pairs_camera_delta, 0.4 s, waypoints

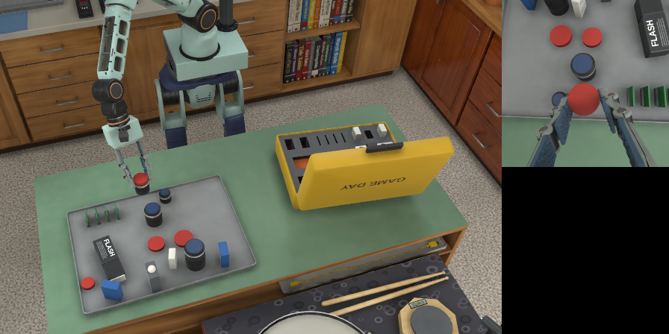R -337 30 1699, 23 87 44, -82 41 -39, 43. Base. Camera 2294, 2 -67 -74

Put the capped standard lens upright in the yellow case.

position x=+145 y=-25 z=+1 rotation rx=+0.5 ry=-0.9 rz=-1.3 grip=-9 | base forward=+0 left=+0 turn_left=+0.0
